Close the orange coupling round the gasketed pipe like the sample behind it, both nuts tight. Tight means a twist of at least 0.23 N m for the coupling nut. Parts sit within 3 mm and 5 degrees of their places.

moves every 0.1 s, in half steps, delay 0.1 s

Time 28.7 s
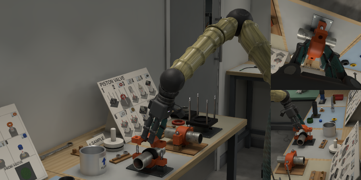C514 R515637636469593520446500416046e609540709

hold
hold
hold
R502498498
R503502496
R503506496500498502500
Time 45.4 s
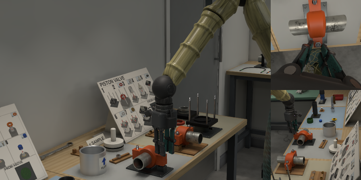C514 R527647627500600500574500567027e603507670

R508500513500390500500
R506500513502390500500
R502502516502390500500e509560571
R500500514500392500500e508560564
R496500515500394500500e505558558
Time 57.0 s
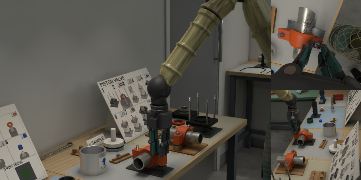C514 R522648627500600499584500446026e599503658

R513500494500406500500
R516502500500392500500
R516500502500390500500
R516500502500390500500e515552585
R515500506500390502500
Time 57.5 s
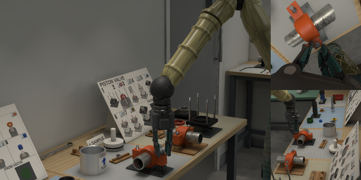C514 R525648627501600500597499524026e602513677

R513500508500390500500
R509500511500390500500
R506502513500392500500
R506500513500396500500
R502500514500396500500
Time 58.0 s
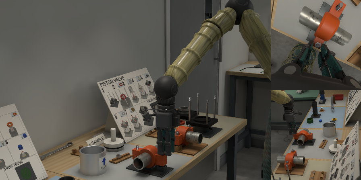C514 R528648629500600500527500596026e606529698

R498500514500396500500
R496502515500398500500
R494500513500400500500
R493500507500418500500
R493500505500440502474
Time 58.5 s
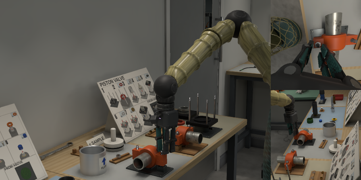C514 R528648633500600500435500576026e607543710

R496500502500466502500
R500500500500488500500
hold
hold
hold
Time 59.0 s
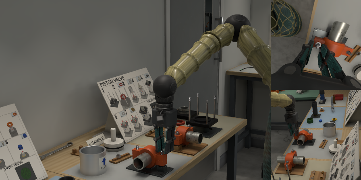C514 R527648634500600500416500554020e607546713

R502500498500502500500
R505498493500534498500
R509498489500574498500
R510500487500596500500
R508500483500604500500
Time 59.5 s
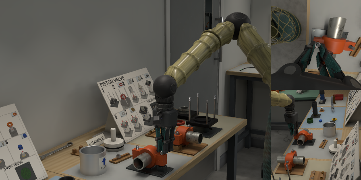C514 R527648634500600501434500575016e607543710

R504500481500606498500
R502498482498606498500
R498500482498606500500
R494500483500608500500
R490500485500608500500
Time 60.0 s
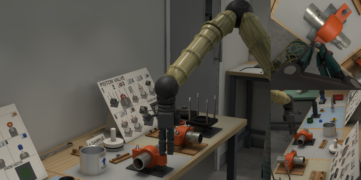C514 R528648629500600500528500596016e606529698

R488498487498610500500
R485498490498610500500
R485500492500610500500
R483500496500610500500e486442405
R484500500500610500500e486444403
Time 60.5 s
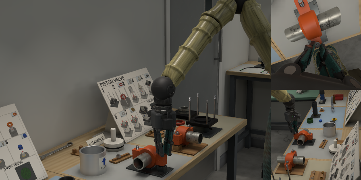C514 R525648626500600499597500524016e602514679

R484500504502598500500e487456413
R488500503502574500500e490470433
R494498503502546500510e494482454
R498498502502520500500
hold
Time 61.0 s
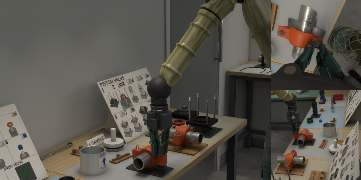C514 R522648627500600499585500448017e599504659

R500500500
hold
hold
hold
R507500495500452500500
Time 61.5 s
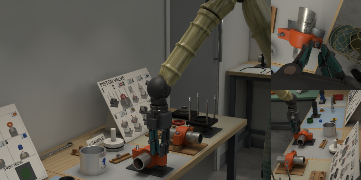C514 R522648627500600500584500446026e599503658

R513500494500406500500
R516500498500392500500
R516500500500390500500
R516500500500390500500
R515500506500390500500e514556581
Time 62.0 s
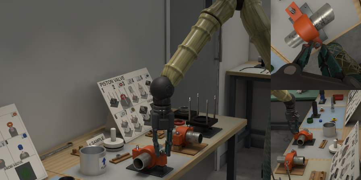C514 R525648626500600500598500520026e602513677

R513500510500390500500e513556575
R511500511500392500500e511558573
R507500511500394500500e510558565
R504502514500394500500e509556557
R502502514500394500500
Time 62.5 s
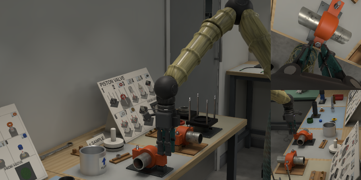C514 R528648629500600501532499595026e605528698

R500500514500396500500
R496500513500398500500
R494500513500398500500
R493500509500412500500
R493500507500434500474
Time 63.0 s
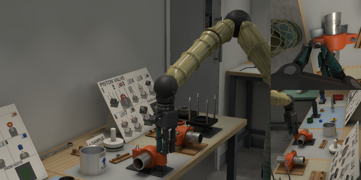C514 R528648633500600500438500578026e607542710

R494500503500462500500
R498500500500484500500
hold
hold
R505500493500528500500
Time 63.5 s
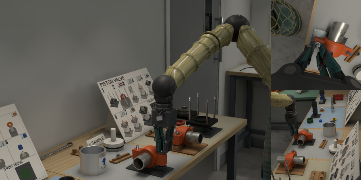C514 R526648634500600500415500553016e607546713

R509500489500570500500
R510500485500594500500
R508500483500600498500
R506500481498602498500
R502500482498604500500
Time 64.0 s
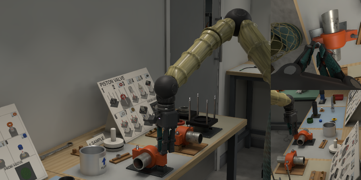C514 R528648632500600501462499593016e607539707

R500500480498606500500
R496500480498608500500
R492500483498610498500
R488500483500612498500
R486500488500612500500
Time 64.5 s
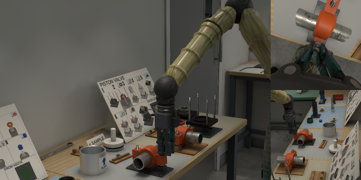C514 R528648628500600500558500581016e604524693

R485500490500612500500
R483500494500610500500
R484500498500610500500
R484500500502604500500
R488500501502582500500
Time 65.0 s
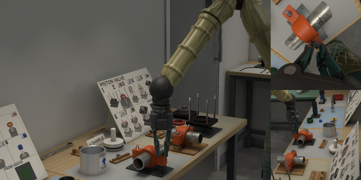C514 R524648626500600499599499488016e601509672

R492500503502556500510
R496500500500528500509
hold
hold
R502500500502488502500
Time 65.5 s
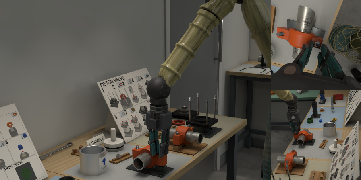C514 R522648627501600499584499446025e599504660

R507500495502448502500
R513498494500408500500
R516500500500392500500
R516502502500390500500
R516500502500390500500
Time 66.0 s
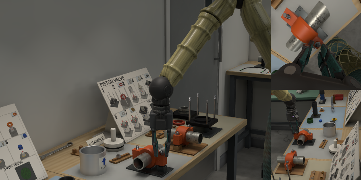C514 R524648626500600500600500502025e601511674

R515500506500390500500
R511500511500392500500
R509500511500392500500
R509500511500392500500
R506502513500394500500
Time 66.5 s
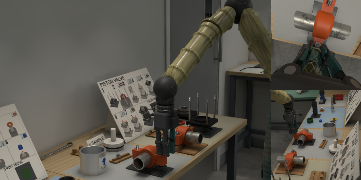C514 R528648628500600500548500588025e604527696

R502502516500396500500
R498502514500396500500
R496500513500398500500
R494500513500400500500
R493500509500414502500
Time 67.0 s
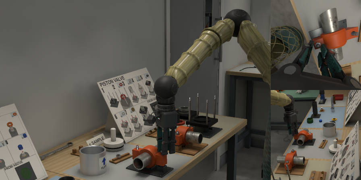C514 R528648632500600500453500588025e607542709

R493500505500436502475
R496500502500462500500
hold
hold
hold
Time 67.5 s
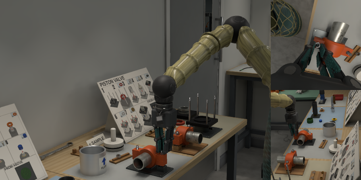C514 R526648634500600500416500554016e607548714

R505500495500530500500
R509500489500572500500
R510500487500596498500
R508500483500602498500
R506500483500602498500
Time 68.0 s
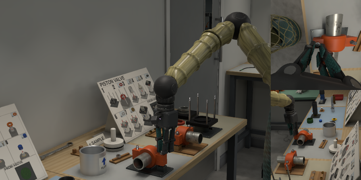C514 R528648633499600500447499585016e607542710

R502500482500604498500
R500500482498606498500
R496500480498608498500
R492500483500610498500
R490500483500612500500
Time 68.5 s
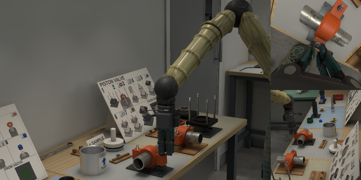C514 R528648629500600500542500591016e605528697

R486500488500610500500
R485500490500610500500
R483500494500612500500e489440411
R483500496500612500500e488442407
R484500500500602500500e489452411
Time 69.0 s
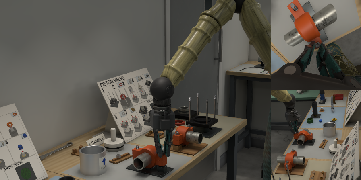C514 R524648626501600500600499507016e601513677

R488500501500578500500e491464429
R492500501502552500510e494478452
R496500500502526500508e497488474
hold
R500498500
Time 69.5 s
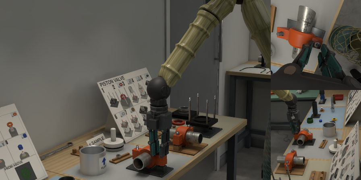C514 R522649627500600500584500446024e599505661

hold
hold
R507500495500452500500
R513500494500406500500
R516502500500392500500
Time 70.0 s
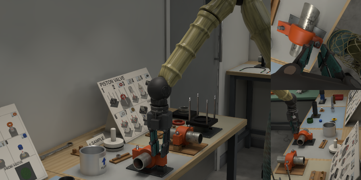C514 R523648626501600500595500469024e599506665

R516502500500390500500
R516500500500390500500
R515500506500390500500
R513500510498390500500
R511500511498392500500
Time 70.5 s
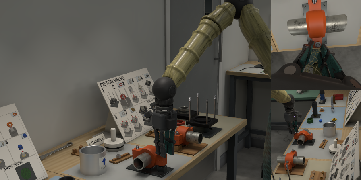C514 R527648627500600500574499567024e603521689

R508500513500394500500
R506500513500394500500
R502502514500394500500
R500502514500396502500
R496500515500398502500
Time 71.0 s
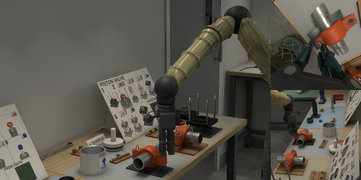C514 R528648631500600500482500598024e606537705

R494500513500398500500
R491500509500412500500
R493500505500434500476
R496500502502462500500
R498500500502484500500
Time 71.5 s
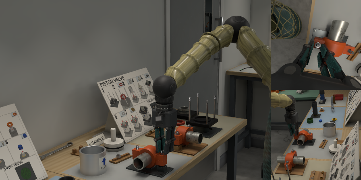C514 R527648634500600500418500557018e607548713

R502500498500496500500
hold
R505500493500528500500
R509500489500570500500
R510500485500598500500
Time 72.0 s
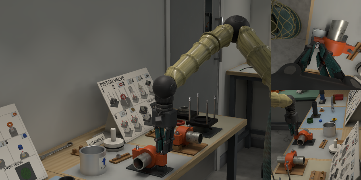C514 R527648634500600501425499566016e607547713

R508500483500604500500
R506500481498604498500
R502500482498604498500
R498500480498606500500
R496500480500608500500
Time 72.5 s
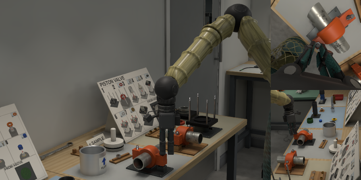C514 R529648630500600501512499599016e606535704

R492498483500608500500
R488498485498610500500
R486498488498612500500
R485498490500614500500
R483498494500614500500
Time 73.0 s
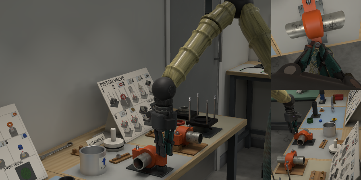C514 R526649627500600500592500539016e602520687

R482498498500614500500
R484498502500610500500
R486498504502588500500
R492498503502562500500
R494498503502536500500
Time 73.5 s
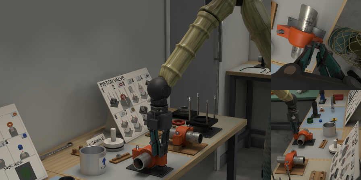C514 R522649627500600499585499448016e599507666

R498498500
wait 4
R500496498
hold
hold
R500496498500502500510
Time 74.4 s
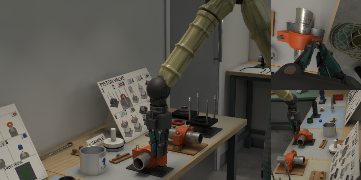C514 R522649627500600500580500440016e599505661

R500496498500502500505
hold
hold
hold
hold
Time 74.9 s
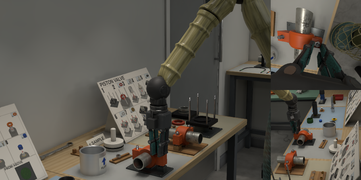C514 R521648627500600500579500439021e599505661

hold
hold
R500502500
hold
R502500500
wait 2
R500494500
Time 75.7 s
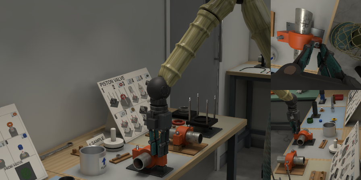C514 R522648627500600500579500439021e599505661

R498486500
R500474500
R500462500
R495454505500494500500
R487452512500486500503
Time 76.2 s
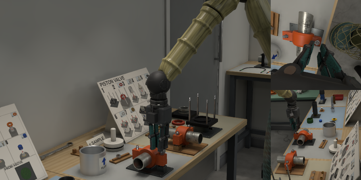C514 R521642627500600500580500440021e603503662

R476466521500474500500
R469482526500460500505
R464494531500448502500
R462500533500440502500
R462502533502436502500
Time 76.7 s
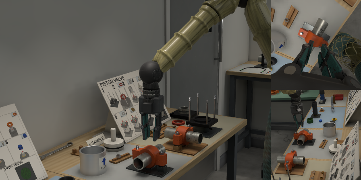C514 R514635634499600500596500472027e606509674

R462504533502432502503
R464506533502430502500
R466506532500430502500
R466504531500430502500
R466504531502430502504
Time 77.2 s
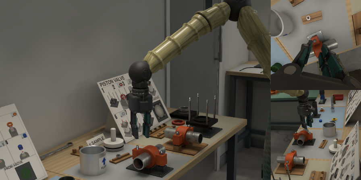C514 R504636643499600500593501537030e601523690

R464506531502430500500
R464506531502430500500
R464508533500432500500
R464510533500436500504
R466514531500444500500
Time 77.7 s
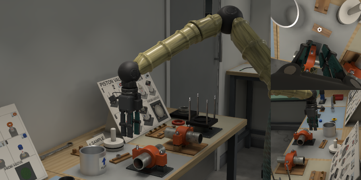C514 R494638652500600500551501586036e596536700

R467522528502452500500
R474536521502466500500
R483546512500480500500
R491544507500492502500
R498538502500498502500
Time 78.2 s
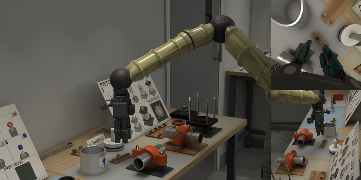C514 R487647659501600500519500598038e590546704

R502524498
R502512498
R500504498
hold
hold
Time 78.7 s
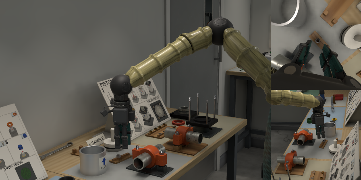C514 R487652659500600500519500598038e588549705

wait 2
R498516500500500500492
R498534502500500500490
R498540502
R498536500
R500528498
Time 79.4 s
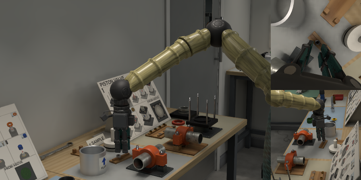C514 R486658659500600500519500598028e586551705

R500520500
hold
R500502500
R500500498500500500473
hold
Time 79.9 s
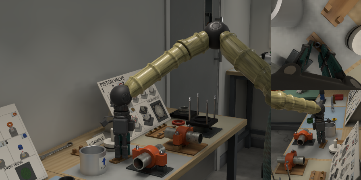C514 R486662659500600500519500598028e585553705

hold
hold
hold
hold
R502492500
R502484500
